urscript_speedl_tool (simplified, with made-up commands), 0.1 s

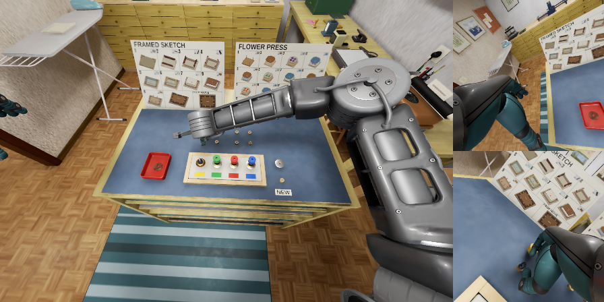R -102 520 395, 0 100 0, -16 0 99, 15, tips 17 26 107, 17 68 108, 6 43 71, -10 41 62. L -412 219 185, 0 100 0, 41 0 -91, 96, tips 15 12 123, 21 -106 124, 4 -106 125, -13 -107 122. Base. Head -24 58. Camera 1431, 0 85 53, 100 0 0

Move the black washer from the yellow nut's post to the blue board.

right: speedl(in_tool([0.021, -0.140, -0.067, 0.00, 0.00, 0.00]), a=5)
right: rq_move(215)
right: set_thumb([0.000, 0.000, 0.000])
right: set_index([0.000, 0.000, 0.000])
right: set_middle([0.000, 0.000, 0.000])
right: set_ring([0.000, 0.000, 0.000])
left: speedl(in_tool([0.000, 0.000, 0.000, 0.00, 0.00, 0.00]), a=5)
left: rq_move(0)
left: set_thumb([0.000, 0.000, 0.000])
left: set_index([0.000, 0.000, 0.000])
left: set_middle([0.000, 0.000, 0.000])
left: set_ring([0.000, 0.000, 0.000])
set_base([0.000, 0.000, 0.00])
set_head([0.00, 0.00])
